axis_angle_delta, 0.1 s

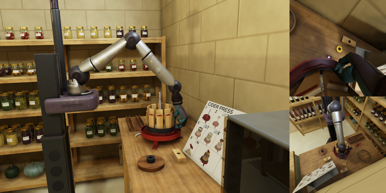R 596 -89 91, -45 10 -89, 85 -26 -46, 0, tips 15 38 124, 23 53 125, 6 54 125, -10 43 56, -22 41 51. Base. Camera 199 -1204 515, 19 96 -20, 98 -20 -3

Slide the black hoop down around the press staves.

position: 0.0 0.0 -0.1; rotation: -0.29 0.95 0.10 0.2; gripper: 0.5; thumb: 0.0 -0.3 0.0; index: 0.0 0.4 0.0; middle: 0.0 0.4 0.0; ring: 0.0 0.0 0.0; little: 0.0 0.0 0.0
base: 0.0 0.0 0.0
